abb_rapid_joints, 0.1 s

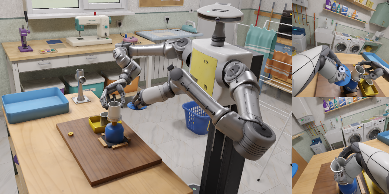R joints 59 59 -54 126 -141 56 -62, 567 -30 218, 15 75 -64, 98 -20 -1, 52, tips 13 17 134, 26 84 135, 7 85 135, -11 47 60. L joints 44 68 -25 136 -122 65 -76, 509 113 298, 17 -74 -65, -97 -22 0, 11, tips 15 -30 134, 17 -66 135, 7 -48 69, -11 -46 62. Torso joints 789. Base. Camera 919 1141 818, -36 -84 -41, -92 38 4
T_ROB_R: MoveAbsJ [59.5,58.6,-54.4,126.1,-141.0,55.9,-62.4], vmax, fine, tool0;
T_ROB_R: g_MoveTo 51.7;
T_ROB_R: Set_thumb [13.0,16.5,133.8];
T_ROB_R: Set_index [26.1,83.8,135.1];
T_ROB_R: Set_middle [7.2,85.0,135.4];
T_ROB_R: Set_ring [-11.0,47.0,60.2];
T_ROB_L: MoveAbsJ [44.3,68.2,-24.6,136.4,-122.4,64.7,-76.0], vmax, fine, tool0;
T_ROB_L: g_MoveTo 10.5;
T_ROB_L: Set_thumb [15.2,-30.0,133.9];
T_ROB_L: Set_index [17.0,-65.5,135.0];
T_ROB_L: Set_middle [7.2,-48.0,69.5];
T_ROB_L: Set_ring [-11.2,-46.4,61.6];
Set_torso [789.1];
Set_base [0.0,0.0,0.0];

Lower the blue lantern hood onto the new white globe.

T_ROB_R: MoveAbsJ [59.5,58.7,-54.4,126.2,-141.0,55.9,-62.3], vmax, fine, tool0;
T_ROB_R: g_MoveTo 36.7;
T_ROB_R: Set_thumb [12.0,29.5,132.3];
T_ROB_R: Set_index [24.5,76.9,134.6];
T_ROB_R: Set_middle [6.5,77.6,134.2];
T_ROB_R: Set_ring [-10.9,47.1,60.2];
T_ROB_L: g_MoveTo 0.0;
T_ROB_L: Set_thumb [16.3,-35.8,132.8];
T_ROB_L: Set_index [17.8,-60.0,133.4];
T_ROB_L: Set_middle [7.1,-48.0,69.6];
T_ROB_L: Set_ring [-10.7,-46.3,61.1];
Set_base [0.0,0.1,0.0];
